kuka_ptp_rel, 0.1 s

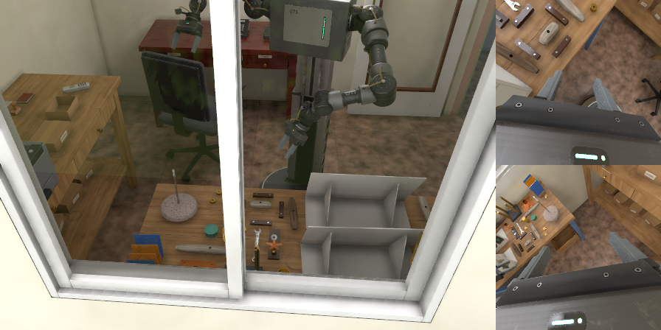R joints 8 142 -45 144 0 -17 -43, 377 -499 485, 68 -7 -73, -21 -97 -10, 110. L joints 67 25 -96 98 -42 -32 -82, 543 44 168, 37 -40 -84, -73 -68 0, 60. Torso joints 916. Base. Camera 1976 464 1323, -71 -29 -64, -37 93 -1

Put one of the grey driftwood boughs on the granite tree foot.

R: PTP_REL {A1 -0.41, A2 -0.20, A3 0.28, A4 -0.38, A5 -0.04, A6 0.09, A7 0.12}
L: PTP_REL {A1 0.01, A2 -0.22, A3 0.00, A4 -0.48, A5 -0.01, A6 0.25, A7 -0.10}
SET_base({forward 5.0, left 0.0, turn_left -0.13})
